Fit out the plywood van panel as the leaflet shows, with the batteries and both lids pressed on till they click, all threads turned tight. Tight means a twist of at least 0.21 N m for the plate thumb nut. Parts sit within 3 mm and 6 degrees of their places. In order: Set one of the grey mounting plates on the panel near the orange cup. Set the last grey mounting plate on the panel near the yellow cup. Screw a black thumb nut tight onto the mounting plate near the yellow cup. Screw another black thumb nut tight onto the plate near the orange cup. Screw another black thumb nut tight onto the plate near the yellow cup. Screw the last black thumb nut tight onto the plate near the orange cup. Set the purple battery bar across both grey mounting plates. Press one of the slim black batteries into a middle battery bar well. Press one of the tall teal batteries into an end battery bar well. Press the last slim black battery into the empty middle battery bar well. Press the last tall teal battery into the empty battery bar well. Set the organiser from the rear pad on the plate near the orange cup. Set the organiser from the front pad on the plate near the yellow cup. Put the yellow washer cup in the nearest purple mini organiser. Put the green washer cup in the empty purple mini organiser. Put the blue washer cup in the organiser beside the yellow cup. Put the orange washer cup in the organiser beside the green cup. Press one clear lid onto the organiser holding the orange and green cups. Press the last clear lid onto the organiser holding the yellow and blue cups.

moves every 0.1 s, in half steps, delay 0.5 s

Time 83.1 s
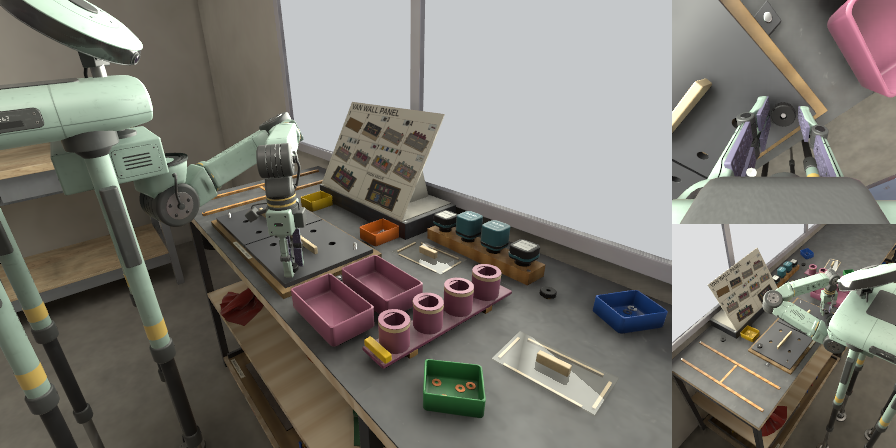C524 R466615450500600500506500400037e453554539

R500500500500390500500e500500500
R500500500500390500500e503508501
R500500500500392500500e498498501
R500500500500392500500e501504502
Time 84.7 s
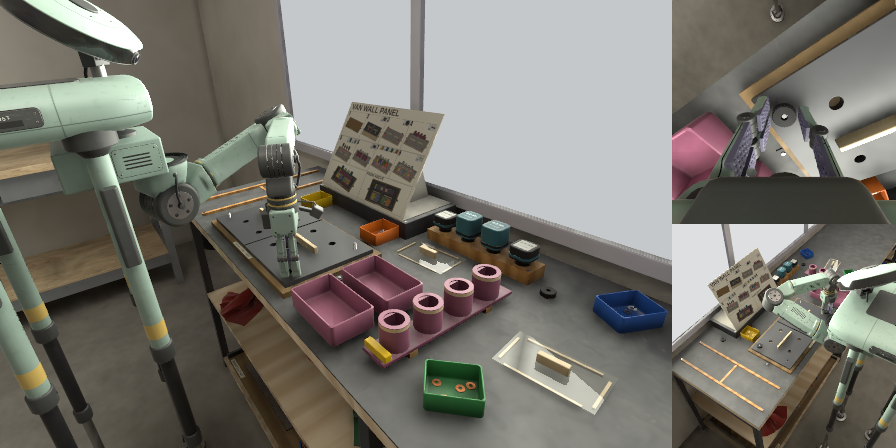C524 R466615450500600500476500597037e453553540

R500500500500500500487
hold
hold
hold
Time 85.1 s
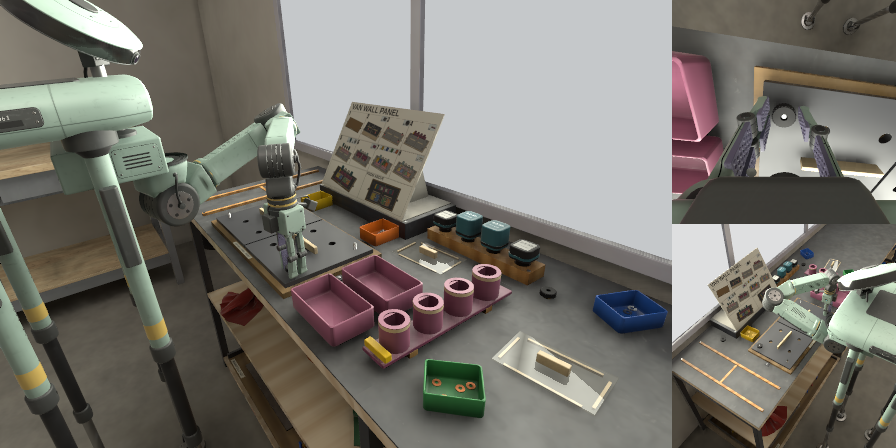C524 R466615450500600500433500575037e452552539

hold
hold
R500500500500508500494
R500500500500546500500e512528502
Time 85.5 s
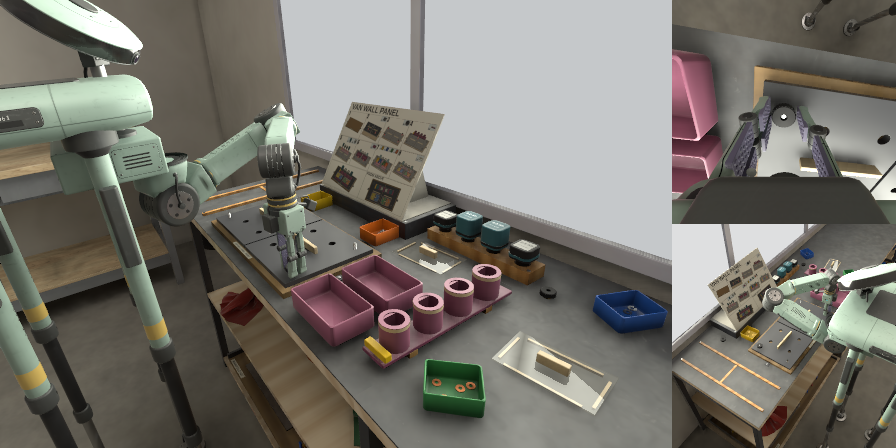C524 R466615450500600500433500574029e452552540

R500500500500588500500
R500500500500606500500
R500500500500608500500
R500500500500608500500e518548497
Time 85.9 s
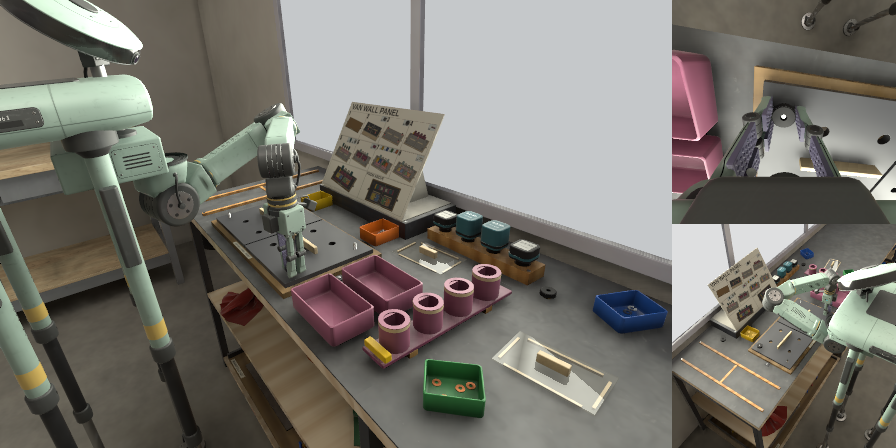C524 R465615450500600500434500575028e452552540

R499500498500612500500
R499500498500610500500
R499500498500610500500e504510498
R499500498500608500500e499494498
